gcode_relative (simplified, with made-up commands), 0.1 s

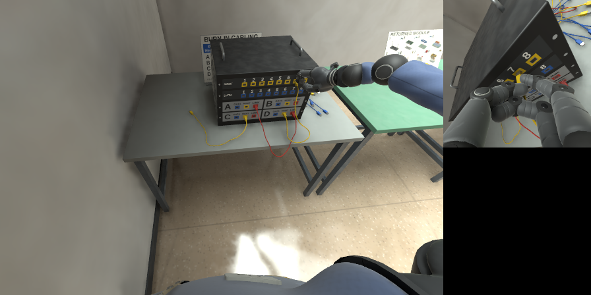R 898 -483 1076, 79 28 -55, -29 -62 -73, 0, tips 0 8 160, 15 14 174, -15 -23 120. Base. Head -7 49. Camera 132 -20 1563, 64 -8 -76, -13 -99 -1

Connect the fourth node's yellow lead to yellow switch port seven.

G91 G1 X-0.4 Y-1.9 Z-0.7
M100 (thumb) 0.0 -1.1 0.8
